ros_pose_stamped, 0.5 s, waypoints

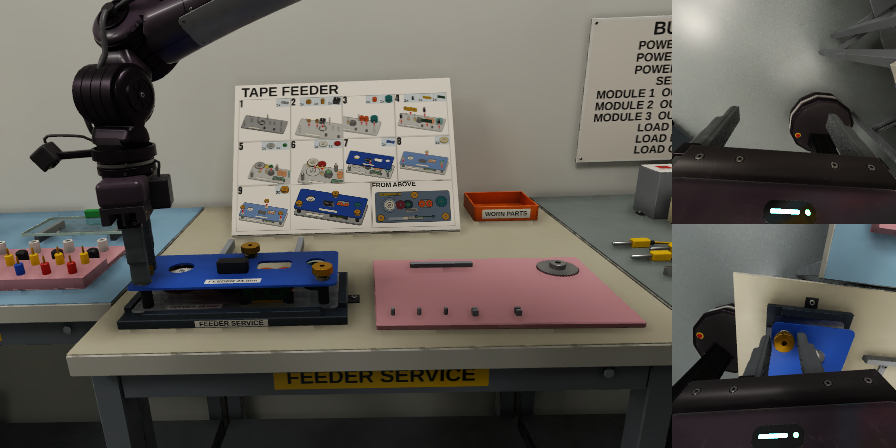R 550 5 71, 0 0 -100, 78 -63 0, 32. L 486 356 158, 0 0 -100, 0 -100 0, 110. Base. Camera -14 278 307, 63 -71 -31, -76 -65 -4
right_pose: {position: {x: 0.5495, y: 0.0053, z: 0.0709}, orientation: {x: 0.903, y: 0.430, z: 0.003, w: 0.000}}
right_gripper: {position: 0.0321}
left_pose: {position: {x: 0.4860, y: 0.3560, z: 0.1576}, orientation: {x: 1.000, y: 0.000, z: -0.001, w: 0.001}}
left_gripper: {position: 0.1100}
base: {forward: 0.0000, left: 0.0000, turn_left: 0.000}

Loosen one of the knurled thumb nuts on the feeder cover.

right_pose: {position: {x: 0.5505, y: 0.0062, z: 0.0703}, orientation: {x: 0.902, y: 0.431, z: 0.003, w: 0.000}}
left_pose: {position: {x: 0.4859, y: 0.3562, z: 0.1576}, orientation: {x: 1.000, y: 0.000, z: -0.001, w: 0.001}}
base: {forward: 0.0005, left: -0.0004, turn_left: 0.001}
